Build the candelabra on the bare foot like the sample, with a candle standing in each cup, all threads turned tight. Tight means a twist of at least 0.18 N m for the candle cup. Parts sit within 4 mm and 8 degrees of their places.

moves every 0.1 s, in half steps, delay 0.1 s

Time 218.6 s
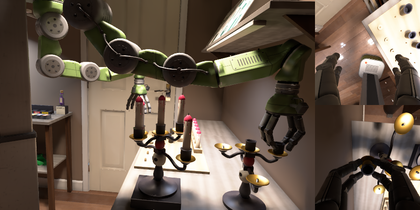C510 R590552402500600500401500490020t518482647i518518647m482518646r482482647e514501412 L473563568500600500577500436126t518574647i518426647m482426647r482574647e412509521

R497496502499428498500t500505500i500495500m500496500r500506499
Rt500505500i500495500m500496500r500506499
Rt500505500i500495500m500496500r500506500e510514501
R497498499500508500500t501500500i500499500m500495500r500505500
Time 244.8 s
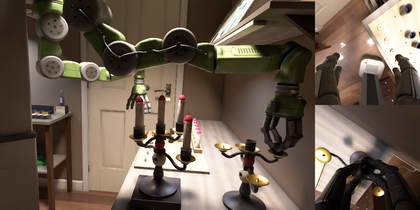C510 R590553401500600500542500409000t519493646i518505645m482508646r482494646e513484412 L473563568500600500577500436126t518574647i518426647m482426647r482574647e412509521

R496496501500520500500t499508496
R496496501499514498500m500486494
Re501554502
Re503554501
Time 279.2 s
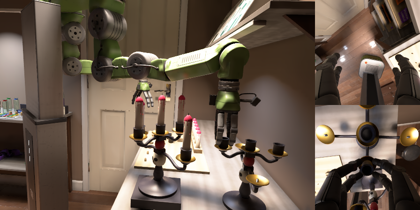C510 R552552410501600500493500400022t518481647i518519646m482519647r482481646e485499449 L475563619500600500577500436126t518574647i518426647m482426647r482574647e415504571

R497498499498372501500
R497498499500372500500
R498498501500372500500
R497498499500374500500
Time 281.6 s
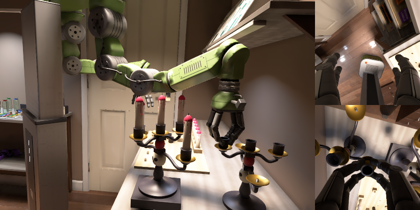C510 R552552410500600500401500485008t518489647i518513647m482512647r482487647e488513447 L476563619500600500577500436126t518574647i518426647m482426647r482574647e415504571

R496498501500550500500t500499500i500495500m500499499r500499500
R497498499499596498500i500495500m500500499
R497498499499622498500t500499499i500494500
R498498501500626500500t500505498i500497498m500493497r500504498
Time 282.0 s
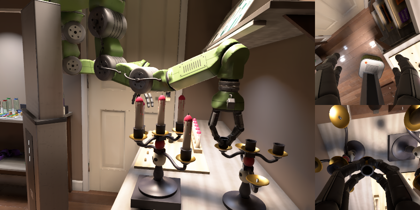C510 R552552410500600499404500528004t518488647i518508647m482513648r482486647e488512447 L475563619500600500577500436126t518574647i518426647m482426647r482574647e415504571

R498498501502628499500t500508497i500493496m500487495r500509496
R498498501502628499500t500511496i500489494m500482493r500514494
R498496501500626500500
R499496498500626500500
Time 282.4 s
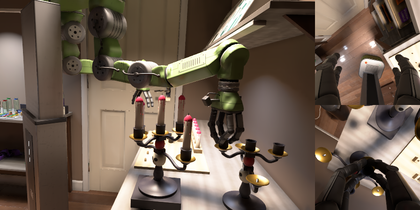C510 R551552410500600500452500588000t519493645i518506646m482510647r482488646e487507448 L475563619500600500577500436126t518574647i518426647m482426647r482574647e415504571

R497496499499626498500
R497496499499628498500e498484501
R499496498500628500500
R499496498502628499500
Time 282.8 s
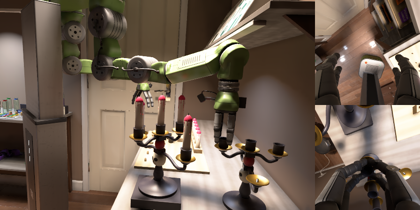C510 R552552410500600500549500587000t519493645i518506646m482509647r482489646e486502449 L475563619500600500577500436126t518574647i518426647m482426647r482574647e415504571

R496496498501626497500
R496496498499626498500
R496496498500628500500e500492500
R496496498500628500500
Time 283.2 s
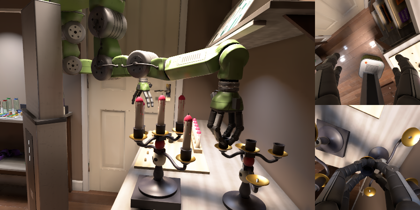C510 R552552410500600499599500517000t519493645i518506646m482509647r482489646e485498449 L476563619500600500577500436126t518574647i518426647m482426647r482574647e415504571

R496496498502628499500e502498499
R496496498502628499500e502500499
R494496499500628500500e502502499
R494496499500626500500e502504499 Le501496502
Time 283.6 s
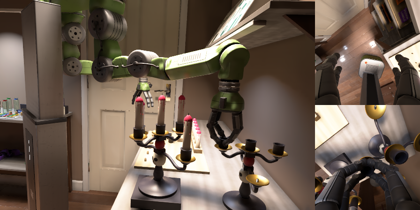C510 R552552410500600500574500433000t519493645i518506646m482509647r482489646e485497449 L476563619500600500577500436126t518574647i518426647m482426647r482574647e415505571

R494496499500626500500e500502500
R494496499500628500500e500498500
R494496499500628500500e500498500
R496496501500628500500i500490495e500500500
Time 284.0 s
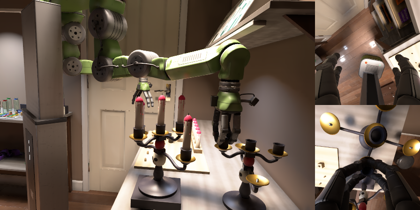C510 R552553410500600500494500400000t519493646i518506646m482509647r482489646e485497449 L476563619500600500577500436126t518574647i518426647m482426647r482574647e415504571

R494496502499626498500t499502498i500495497m500492496r500507497e500502500
R496496501500618500500t499494501i500505500m500502499r500498500
R496496501502578499500t499489501i500512501m500509500r500493501
Rt500489501i500514501m500510500r500492501
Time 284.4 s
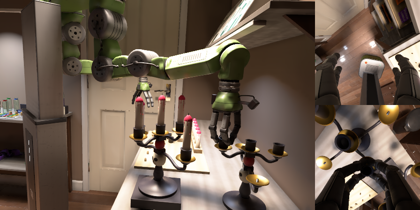C510 R552553410500600500422500438002t519490646i518508645m482511646r482488646e485497449 L476563619500600500577500436126t518574647i518426647m482426647r482574647e415504571

R497498502499506498500t500491501i500512501m500509501r500492501
Rt500497500i500505500m500504500r500496500
Ri500501500r500499500
Rr500501500
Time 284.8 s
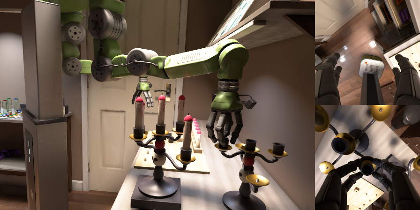C510 R552552410501600500418500443024t518480647i518520647m482520647r482480647e485496449 L475563619500600500577500436126t518574647i518426647m482426647r482574647e415504571

R497498499i500499500
hold
R496498501500492500500
R496498501500454500500
R497498499500412500500
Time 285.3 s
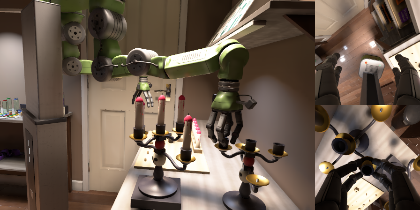C510 R552552410500600500419500442023t518480647i518519646m482519646r482481647e485496449 L475563619500600500577500436126t518574647i518426647m482426647r482574647e415504571

R497498499500388500500
R497498499500382500500
R498498501500380500500
R497498499500382500500
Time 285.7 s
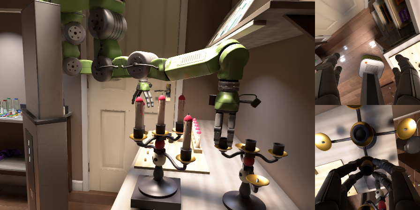C510 R552552410500600500476500403023t518480647i518519646m482519646r482481647e485499449 L475563619500600500577500436126t518574647i518426647m482426647r482574647e415504571

R497496499500384500500
R497496499500382500500
R498498501500382500500
R498498501500382500500
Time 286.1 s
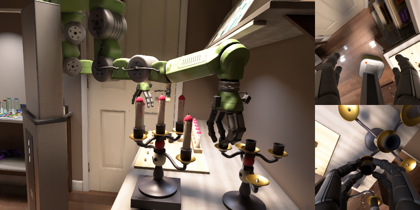C510 R552552410500600500556500417023t518480647i518519646m482519646r482481647e486502448 L475563619500600500577500436126t518574647i518426647m482426647r482574647e415504571

R496498501500382500500
R496498501500382500500
R497498499500382500500
R498498501500384500500
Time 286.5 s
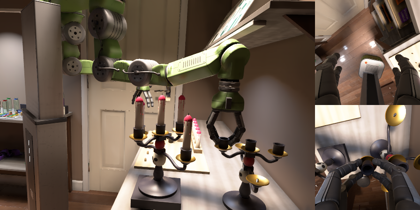C510 R552552410500600500599500486023t518480647i518519646m482519646r482481647e487506448 L475563619500600500577500436126t518574647i518426647m482426647r482574647e415504571

R497498499500384500500
R497498499500382500500
R497498499500382500500
R497498502500382500500
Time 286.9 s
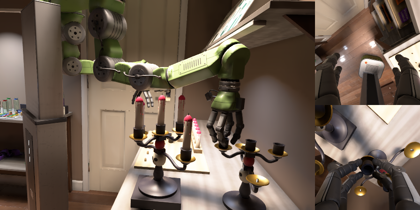C510 R552552410500600500578500563023t518480647i518519646m482519646r482481647e488509448 L475563619500600500577500436126t518574647i518426647m482426647r482574647e415504571

R498496501500382500500e504504499
R497496499500382500500
R497498499500382500500e500498500 Le501500502
R496500501500382500500t500503500i500498500m500498500r500503500
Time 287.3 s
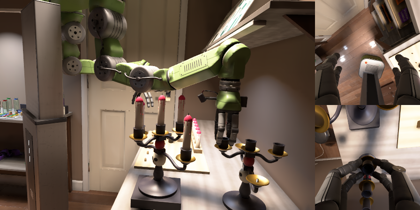C510 R552552410499600500505500600023t518480647i518519646m482519646r482481647e488511447 L475562619500600500577500436126t518574647i518426647m482426647r482574647e415504571

R496498501500384500500t500505500i500495500m500496500r500505500
R497498502502390499500m500496500r500505500
R498496501502428499500t500505500i500495500m500496500r500505500
Rt500505500i500495500m500495500r500505500
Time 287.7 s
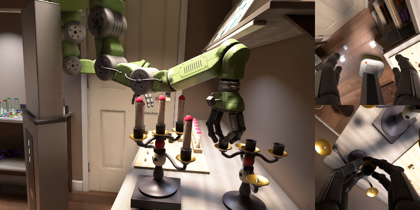C510 R552552410499600500438500579017t518484647i518517647m482517646r482484647e489512447 L475563619500600500577500436126t518574647i518426647m482426647r482574647e415504571

Rt500505500i500495500r500505500
R497498499499508498500t500502500i500495500m500495500r500506500
R496498501500548500500i500498499m500498499r500503499
R496498501500594500500t500505498i500493497m500493497r500507497
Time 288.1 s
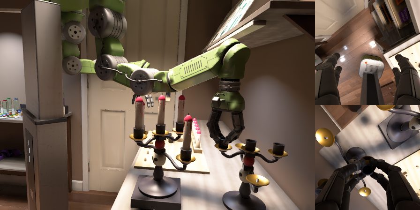C510 R552552410500600500424500564007t518489647i518512647m482513647r482489647e489513447 L475563619500600500577500436126t518574647i518426647m482426647r482574647e415504571

R497500499500620500500t500508496i500489495m500489495r500511494
R497498499500624500500t500509496i500488495m500488495r500512494
R497496499500624500500m500490496
R497496499500624500500i500488495m500490496
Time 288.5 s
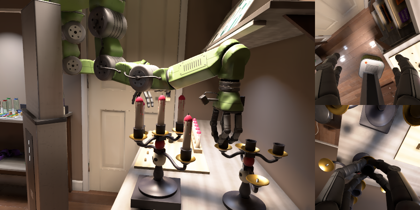C510 R552552410500600500477500597002t519491646i518509646m482510645r482492646e487509448 L476563619500600500577500436126t518574647i518426647m482426647r482574647e415504571

R497496499500624500500i500489495
R497496499500624500500
R497496499500624500500
R497496499500624500500
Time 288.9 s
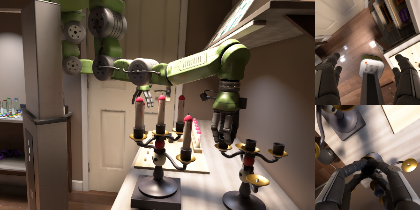C510 R552552410500600501568500573001t519491646i518509646m482509645r482492645e487504448 L475563619500600500577500436126t518574647i518426647m482426647r482574647e415504571

R497496499500624500500
R497496499500624500500
R497496499500624500500
R497496499500624500500e499490503
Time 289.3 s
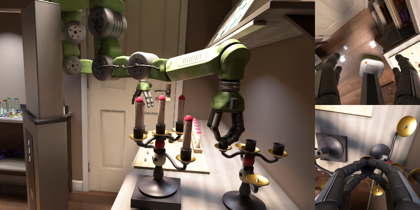C510 R552552410500600501600500495001t519491646i518508645m482509645r482492645e486499448 L475563619500600500577500436126t518574647i518426647m482426647r482574647e415504571

R497496499498624501500e501502502
R497498499498624501500e501504502
R497498499499624498500e500502500
R497498499499626498500e498500501
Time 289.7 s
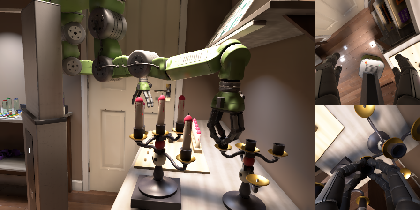C510 R552552410499600500561501420001t519491646i518508645m482508645r482492646e486497449 L475563619500600500577500436126t518574647i518426647m482426647r482574647e415504571

R497498499500626500500e500502500
R497500499500622500500
R497498499500610500500t499506498i500491497m500493498r500509497e500502500 Le501498502
R497498499500596500500t499507497i500491496m500492497r500510496
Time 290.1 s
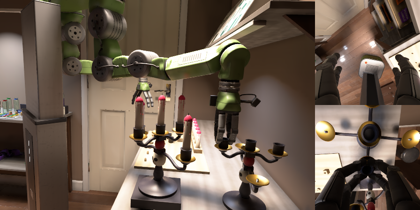C510 R552553410500600500478500403000t519491646i518507645m482509645r482492645e486497449 L475563619500600500577500436126t518574647i518426647m482426647r482574647e415505571

R497498499500576500500t499508497i500491496m500490496r500510496
R498498501500558500500i500491496m500489495r500511495
R498498501500542500500
R497498499500532500500
